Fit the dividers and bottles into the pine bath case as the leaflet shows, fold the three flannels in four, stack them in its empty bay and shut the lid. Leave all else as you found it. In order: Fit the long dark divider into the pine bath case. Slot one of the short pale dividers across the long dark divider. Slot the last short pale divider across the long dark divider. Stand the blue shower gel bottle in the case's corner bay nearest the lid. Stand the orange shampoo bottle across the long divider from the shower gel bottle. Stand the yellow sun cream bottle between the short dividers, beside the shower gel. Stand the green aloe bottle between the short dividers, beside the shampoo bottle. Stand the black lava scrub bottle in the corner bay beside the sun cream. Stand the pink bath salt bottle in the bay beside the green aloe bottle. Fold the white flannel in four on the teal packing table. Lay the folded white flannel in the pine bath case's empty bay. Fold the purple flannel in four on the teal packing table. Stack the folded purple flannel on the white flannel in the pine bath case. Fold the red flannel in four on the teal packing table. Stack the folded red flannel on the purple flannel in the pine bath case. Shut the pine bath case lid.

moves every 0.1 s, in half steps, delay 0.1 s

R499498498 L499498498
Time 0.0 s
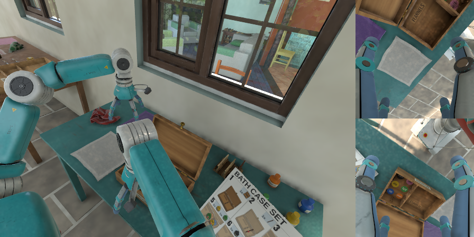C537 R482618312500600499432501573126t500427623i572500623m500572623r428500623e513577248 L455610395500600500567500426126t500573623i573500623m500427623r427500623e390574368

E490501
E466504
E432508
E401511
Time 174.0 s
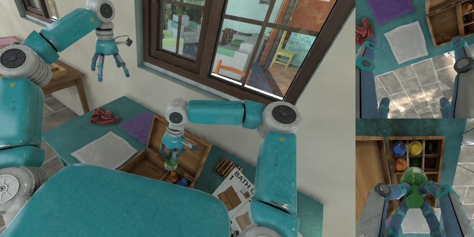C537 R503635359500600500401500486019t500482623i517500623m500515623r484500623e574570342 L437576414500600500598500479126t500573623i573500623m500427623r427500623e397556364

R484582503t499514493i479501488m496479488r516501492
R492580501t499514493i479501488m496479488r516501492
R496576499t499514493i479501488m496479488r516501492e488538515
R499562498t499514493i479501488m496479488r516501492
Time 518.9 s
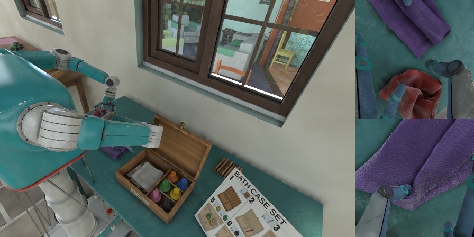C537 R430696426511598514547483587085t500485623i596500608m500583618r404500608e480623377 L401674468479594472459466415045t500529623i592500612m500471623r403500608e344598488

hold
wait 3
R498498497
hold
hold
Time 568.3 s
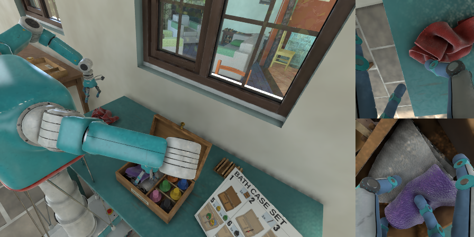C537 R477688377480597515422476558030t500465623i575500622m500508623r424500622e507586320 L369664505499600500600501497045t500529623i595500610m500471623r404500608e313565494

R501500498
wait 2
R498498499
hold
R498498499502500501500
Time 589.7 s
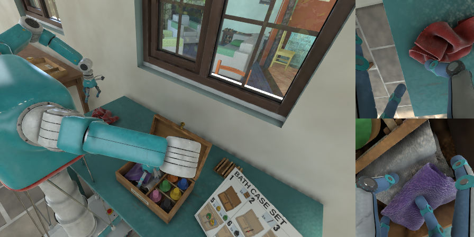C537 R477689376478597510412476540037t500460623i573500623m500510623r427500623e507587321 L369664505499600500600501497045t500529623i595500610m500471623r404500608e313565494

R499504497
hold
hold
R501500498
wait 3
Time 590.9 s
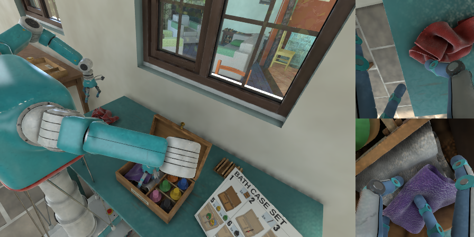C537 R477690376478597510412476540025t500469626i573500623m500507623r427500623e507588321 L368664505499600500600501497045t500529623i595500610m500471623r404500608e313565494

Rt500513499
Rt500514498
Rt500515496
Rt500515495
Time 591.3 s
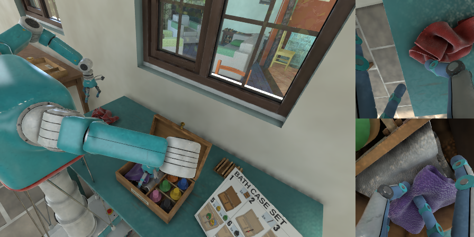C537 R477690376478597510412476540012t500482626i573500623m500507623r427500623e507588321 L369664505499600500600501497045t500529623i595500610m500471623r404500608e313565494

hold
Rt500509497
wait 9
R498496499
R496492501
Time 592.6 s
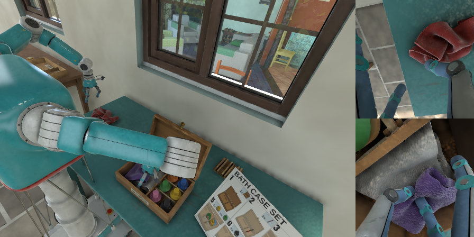C537 R478690376478597510412476540007t500490625i573500623m500510624r427500623e507588321 L369664505499600500600501497045t500529623i595500610m500471623r404500608e313565494

R495482503
R493474502
R491464503500502500500
R487458506501504498500
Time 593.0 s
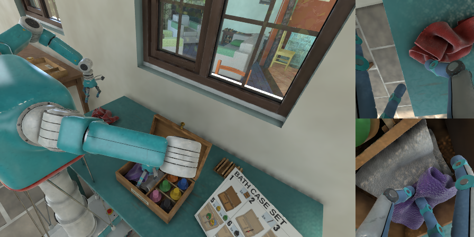C537 R477687376478597510412476540007t500490624i573500623m500510624r427500623e507586321 L369664505499600500600501497045t500529623i595500610m500471623r404500608e313565494

R484454505499506496500
R483452507497506495500e501476503
R482452509496508494500e501476509 Le500498500
R483456507494508492500
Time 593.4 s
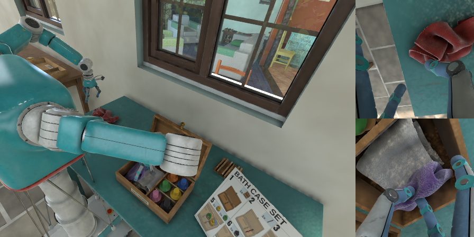C537 R474678378481598510413479544007t500491624i573500623m500510624r427500623e507581320 L369664505499600500600501497045t500529623i595500610m500471623r404500608e313564494

R485462506496508492500
R488470504497506495500
R491480503499504497500
R493488502499502497500
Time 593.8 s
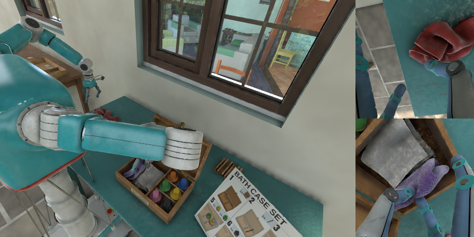C537 R471670380487599508414484549006t500491624i573500623m500510624r427500623e507578321 L369664505499600500600501497045t500529623i595500610m500471623r404500608e313564494

hold
R498496499
hold
hold
hold
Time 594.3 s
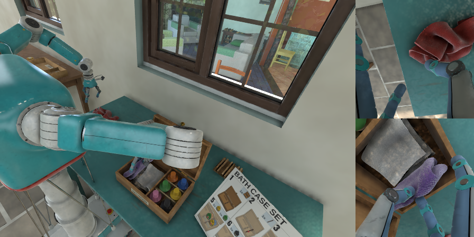C537 R470669380488599508415486550006t500491624i573500623m500510624r427500623e507578322 L369664505499600500600501497045t500529623i595500610m500471623r404500608e313564494

hold
R498492499500502500500
R496488501498502499500
R492480504497502497500
R489470507497504495500
R484460510496506492500
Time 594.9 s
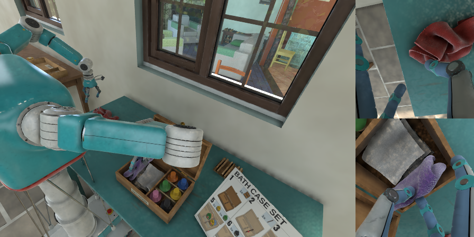C537 R470667380489599506415487551006t500491624i573500623m500510624r427500623e507577323 L369664505499600500600501497045t500529623i595500610m500471623r404500608e313564494

R479454512494506492500
R476450515494508494500
R475448517494508492500
R470454520496506492500
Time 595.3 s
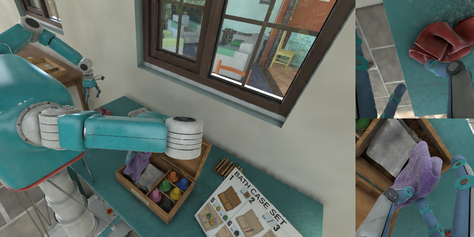C537 R466658383494600503417493556006t500491624i573500623m500511624r427500623e507574327 L369664505499600500600501497045t500529623i595500610m500471623r404500608e313564494

R466460520496504494500
R462470525497504497500
R459480529497504497500e497498566
R454490531e493504573
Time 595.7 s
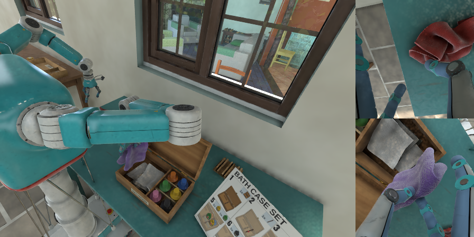C537 R459650388499600501419499559006t500491624i573500623m500511624r427500623e507572338 L369664505499600500600501497045t500529623i595500610m500471623r404500608e313564494

R451494534e488510576
R450496536e484512575
R451496534
R451496533
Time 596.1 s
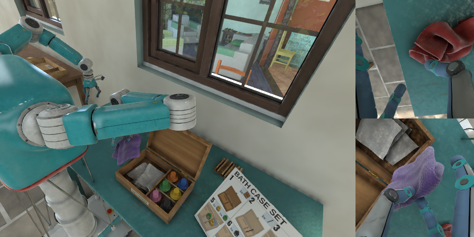C537 R449649395500600500420500560006t500491624i573500623m500511624r427500623e505574354 L369664505499600500600501497045t500529623i595500610m500471623r404500608e313565493

R455496529
R462498525
R472498520
R481498513
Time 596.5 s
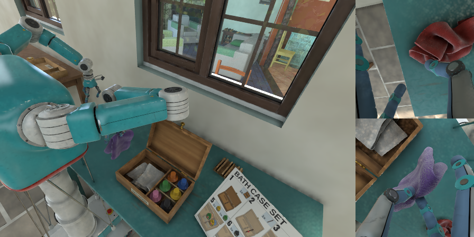C537 R440649402500600500420500560006t500491624i573500623m500511624r427500623e501576367 L369664505499600500600501497045t500529623i595500610m500471623r404500608e313565493

R487498506
hold
hold
hold
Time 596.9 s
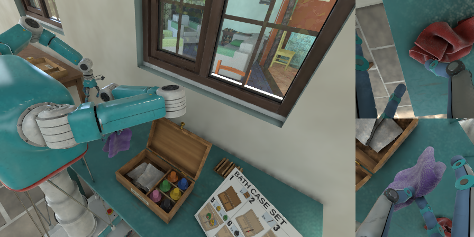C537 R437649404500600500420500560006t500491624i573500623m500511625r427500623e499577371 L369664505499600500600501497045t500529623i595500610m500471623r404500608e313565493

hold
hold
hold
R498496499
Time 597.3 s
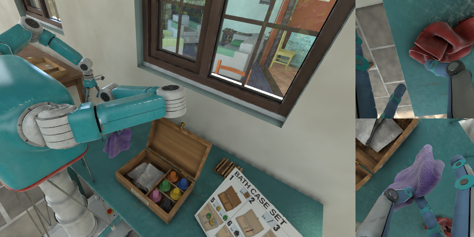C537 R437649404500600500420500560006t500491624i573500623m500511625r427500623e499577371 L369664505499600500600501497045t500529623i595500610m500471623r404500608e313565493

hold
hold
hold
hold
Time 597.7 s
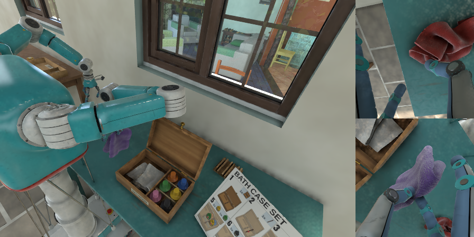C537 R437649404500600500420500560006t500491624i573500623m500511625r427500623e499577371 L369664505499600500600501497045t500529623i595500610m500471623r404500608e313565493

hold
hold
hold
hold
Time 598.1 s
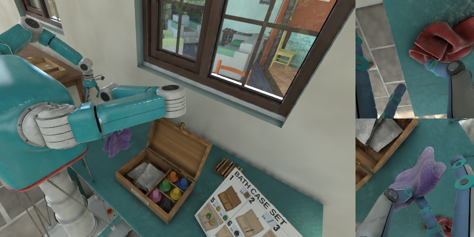C537 R437649404500600500420500560006t500491624i573500623m500511625r427500623e499577371 L369664505499600500600501497045t500529623i595500610m500471623r404500608e313565493

hold
hold
hold
hold
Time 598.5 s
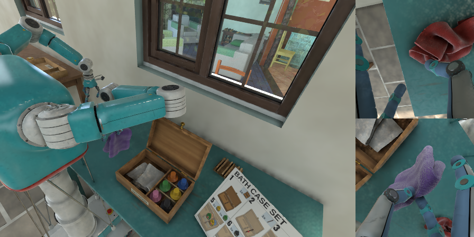C537 R437649404500600500420500560006t500491624i573500623m500511625r427500623e499577371 L369664505499600500600501497045t500529623i595500610m500471623r404500608e313565493

hold
hold
hold
hold
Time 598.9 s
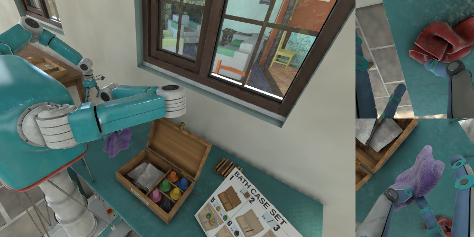C537 R437649404500600500420500560006t500491624i573500623m500511625r427500623e499577371 L369664505499600500600501497045t500529623i595500610m500471623r404500608e313565493

hold
hold
hold
E510503
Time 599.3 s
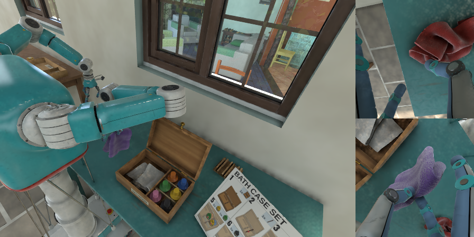C537 R437649404500600500420500560006t500491624i573500623m500511625r427500623e499577371 L369664505499600500600501497045t500529623i595500610m500471623r404500608e313565493

E535508
E567516
E592521
E599523
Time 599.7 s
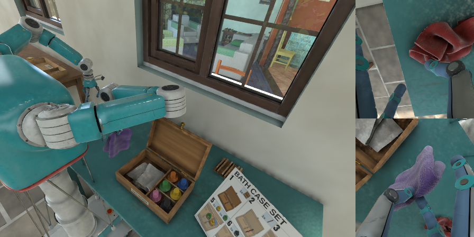C537 R437649404500600500420500560006t500491624i573500623m500511625r427500623e499577371 L369664505499600500600501497045t500529623i595500610m500471623r404500608e313565493

E584520
E554513
hold
hold
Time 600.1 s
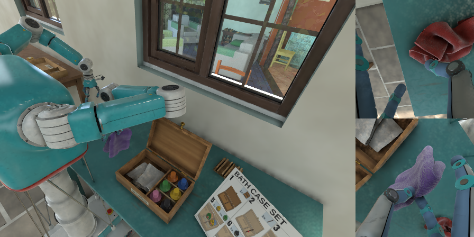C537 R437649404500600500420500560006t500491624i573500623m500511625r427500623e499577371 L369664505499600500600501497045t500529623i595500610m500471623r404500608e313565493

hold
hold
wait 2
R496498501
R490500504
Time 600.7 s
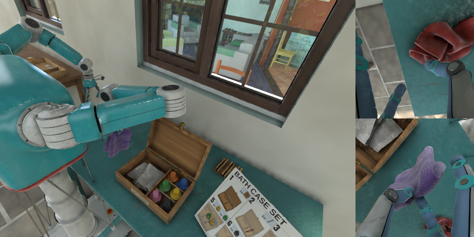C537 R437649404500600500420500560006t500491624i573500623m500511625r427500623e499577371 L369664505499600500600501497045t500529623i595500610m500471623r404500608e313565493

R484502509
R478504514
R468506521
R459508526
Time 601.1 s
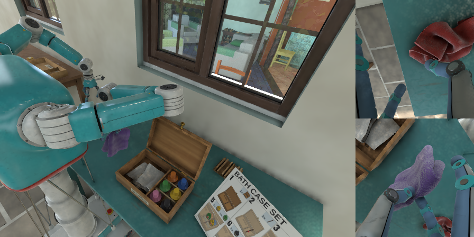C537 R434650407500600500420500560006t500491624i573500623m500511625r427500623e497578374 L369664505499600500600501497045t500529623i595500610m500471623r404500608e313565493

R455508530
R453508532
R453510532
R452510533501500501500
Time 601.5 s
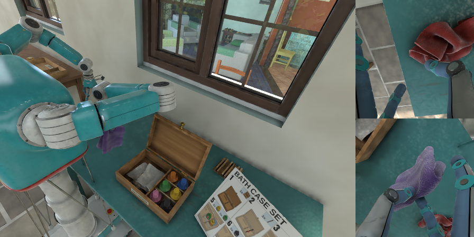C537 R425652413500600500420500560006t500491624i573500623m500511625r427500623e490581385 L369664505499600500600501497045t500529623i595500610m500471623r404500608e313565493

R452510533
R452510533
R453510532
R452510530
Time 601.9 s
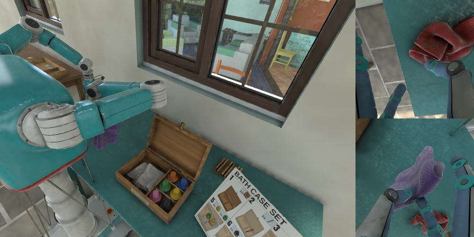C537 R415655420500600500420500560006t500491624i573500623m500511625r427500623e481585394 L369664505499600500600501497045t500529623i595500610m500471623r404500608e313565493

R452512530
R452514530e449508533
R452514530
R452514530
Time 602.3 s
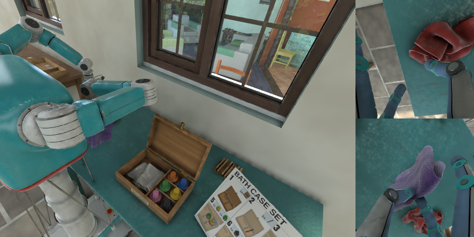C537 R405658427500600500420500560006t500491624i573500623m500511625r427500623e471587401 L369664505499600500600501497045t500529623i595500610m500471623r404500608e313565493

R453516529
R455516530
R455514530
R452514530
